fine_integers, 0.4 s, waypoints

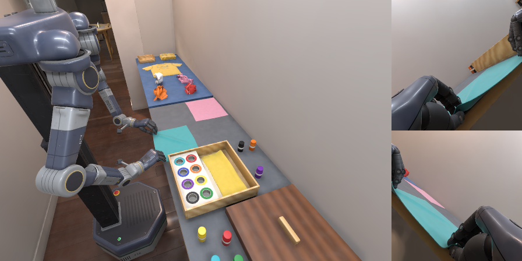R 289 -110 13, 63 33 -70, 62 33 71, 0, tips 13 39 123, 22 49 125, 3 48 126, -13 47 122, -27 49 109. L 298 115 9, 60 -38 -71, -59 38 -71, 0, tips 16 -44 122, 21 -58 125, 5 -55 125, -13 -51 122, -27 -53 109. Base. Camera 224 -819 750, 28 73 -63, 93 -37 -1
28947,-11015,1343,13348,22060,9160,0,1270,3857,12281,2161,4868,12516,305,4805,12551,-1273,4696,12203,-2750,4903,10936,29799,11495,901,-12506,22821,-9452,0,1638,-4428,12225,2114,-5811,12547,455,-5494,12483,-1252,-5099,12188,-2740,-5264,10932,0,0,0

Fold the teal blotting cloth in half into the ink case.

29133,-11088,1743,13402,22092,9081,0,1964,7003,10630,1819,2691,11388,536,3605,11930,-1272,4722,12201,-2754,4915,10934,29985,11422,1701,-12512,22830,-9451,0,1670,-5390,11787,2047,-4835,12198,403,-5155,12340,-1253,-5138,12190,-2729,-5307,10933,-5,-6,-1
